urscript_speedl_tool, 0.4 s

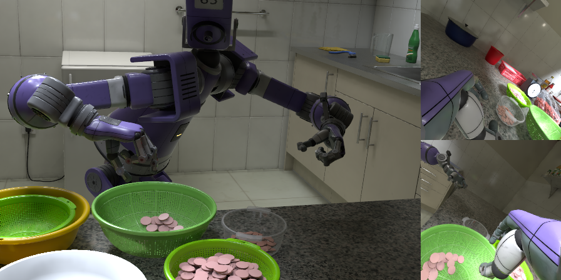R -122 377 985, 38 93 -1, 93 -38 -3, 25, tips 15 19 124, 15 74 125, 6 43 74, -10 40 66. L 265 401 1220, -81 34 -48, -51 0 86, 27, tips 16 -18 107, 16 -76 107, 6 -43 74, -10 -40 66. Camera 546, 2 29 96, 100 -5 0

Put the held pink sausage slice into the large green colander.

halt
